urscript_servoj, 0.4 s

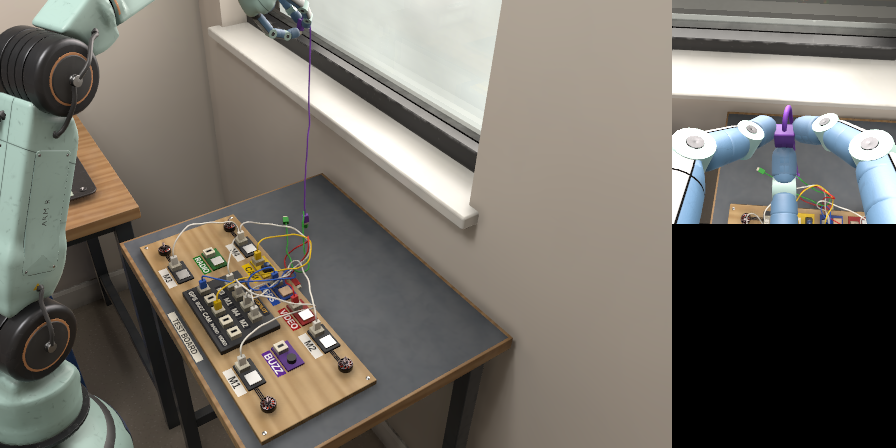R joints -7 10 61 -22 58 149, 629 -4 511, 68 -22 -70, -60 -72 -36, 14, tips 0 -14 147, 12 8 147, -14 8 147. Torso joints 228. Base. Camera -279 -744 934, 64 46 -61, 58 -81 0
servoj([-0.1249, 0.1710, 1.0606, -0.3827, 1.0206, 2.6015])
rq_move(230)
set_thumb([0.000, -0.014, 0.147])
set_index([0.012, 0.008, 0.147])
set_middle([-0.014, 0.008, 0.147])
set_torso([0.228])
set_base([0.000, 0.000, 0.0000])

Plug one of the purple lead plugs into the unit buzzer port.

servoj([-0.1991, 0.2254, 0.9508, -0.4852, 1.0295, 2.6746])
rq_move(255)
set_thumb([0.000, -0.007, 0.144])
set_index([0.002, 0.000, 0.141])
set_middle([-0.002, 0.002, 0.141])
